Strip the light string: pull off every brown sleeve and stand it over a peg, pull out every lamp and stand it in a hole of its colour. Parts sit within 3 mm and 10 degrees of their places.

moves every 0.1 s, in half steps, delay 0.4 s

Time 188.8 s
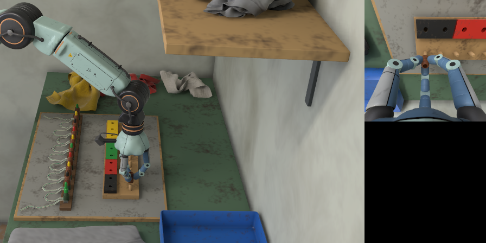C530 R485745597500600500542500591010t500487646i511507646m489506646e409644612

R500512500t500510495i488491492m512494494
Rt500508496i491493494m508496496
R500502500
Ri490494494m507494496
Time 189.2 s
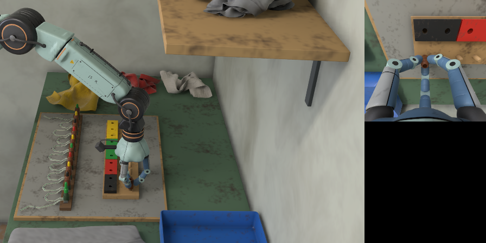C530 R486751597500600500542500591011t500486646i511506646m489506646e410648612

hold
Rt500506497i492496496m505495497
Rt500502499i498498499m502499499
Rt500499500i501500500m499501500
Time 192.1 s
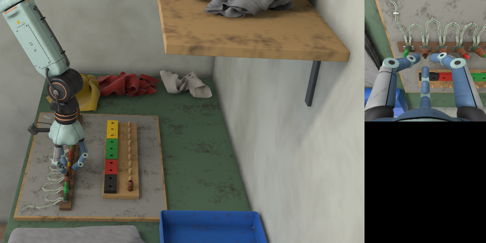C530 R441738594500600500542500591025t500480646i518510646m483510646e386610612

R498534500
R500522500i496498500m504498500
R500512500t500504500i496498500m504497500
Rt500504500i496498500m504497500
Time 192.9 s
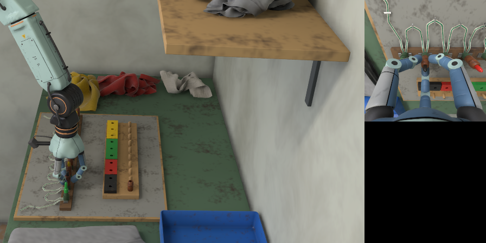C530 R440749594500600500542500591015t500485646i513508647m487508647e392616610

R500484500t500517491i480488486m521488485
R498472500t500518490i478486484m523486484
R498464500t500519489i477485483m523486483
R500462500
R500460500i476485482
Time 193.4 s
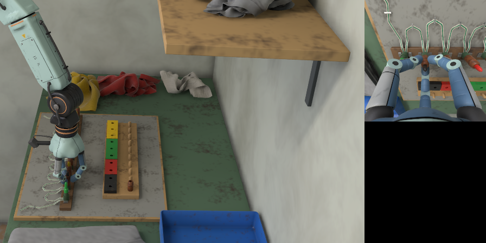C530 R440749594500600500542500591011t500486646i511507646m489507646e392616610

R502462500
R517472505
R539486510
R562502518
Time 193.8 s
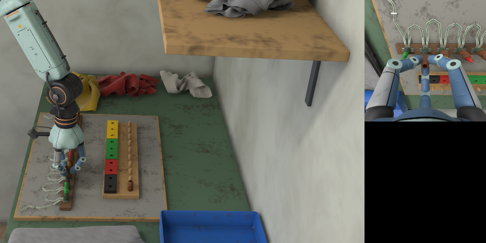C530 R440740594500600500542500591010t500486646i511507646m489506646e388612611

R579510525
R585516526
R585518524t500520488i476484481m524486482
R585518524t500521487i475484480m525485481
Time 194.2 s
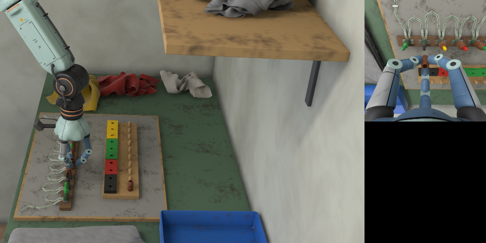C530 R446735595500600500542500591010t500486646i511507646m489506646e387610612

R585518524
R579518523
R571518522i475483480
R554518517
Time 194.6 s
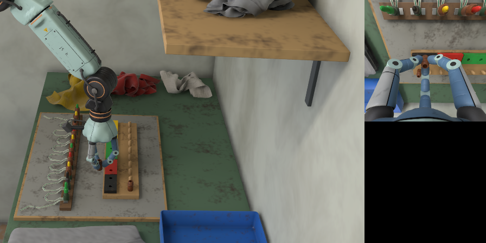C530 R465739601499600500542500591010t500486646i511507646m489506645e397621614

R535518510
R517510505
hold
hold
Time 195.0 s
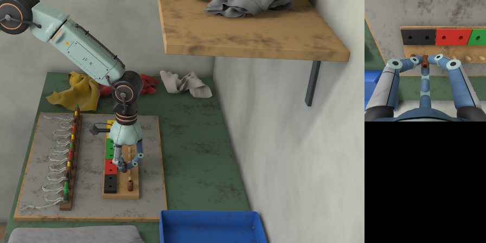C530 R481743606499600500542500591010t500487645i511507646m489506645e406636617

hold
hold
R500512498t500519489i477484482m523486483
R500526500t500516491i480485485m520488486
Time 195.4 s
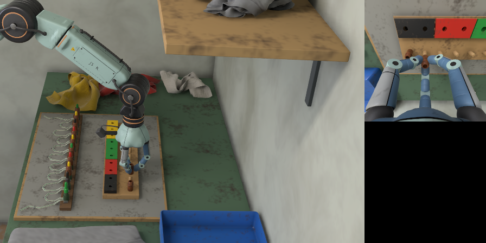C530 R485745607500600500542500591010t500487645i511507646m489506645e409642617

R500530500t500514493i483487488m517489489
R500524500t500513493i484488489m515490490
R500520500t500512494i486489490m514491491
R500514500t500512494i487490491m513492492
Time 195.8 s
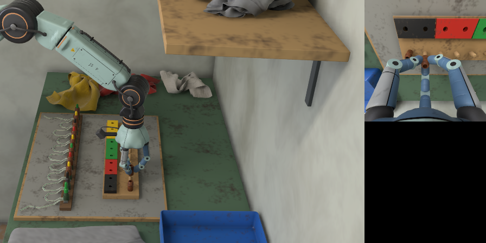C530 R485747607500600500542500591010t500487645i511507646m489506646e409642617

Rt500511495i487490492m512493493
Ri488490492
Ri488491492m511493493
Rm511493494
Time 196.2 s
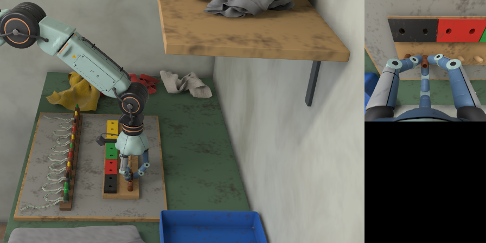C530 R485752607500600500542500591011t500486646i512506646m489506646e410645617

Rt500508496i491493495m508495496
Rt500503499i497498499m503498499
Rt500499500i501500500m499500500
Rt500497500i502501500m498501500
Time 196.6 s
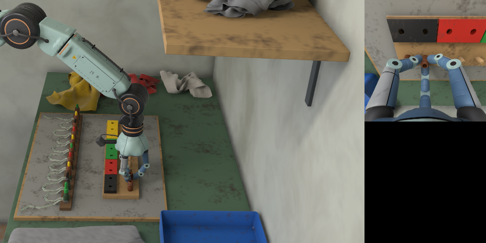C530 R485752607500600500542500591011t500485646i512506646m489506646e410646617

hold
hold
R500496500t500498500i502501500m498501500
R500476500i503502500m496502500
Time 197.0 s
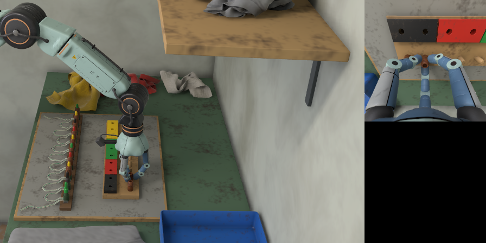C530 R485752607500600500542500591014t500484647i513507647m488507646e410646617

R496456499
R482458499t500499500i502502500m497502500
R462476500
R439484500
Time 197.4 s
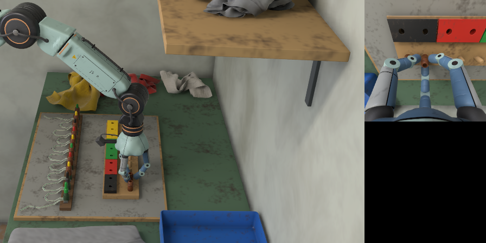C530 R485751607500600500542500591018t500481646i515508646m486508646e410645617

R421484499
R413484500
R413486500
R413486500
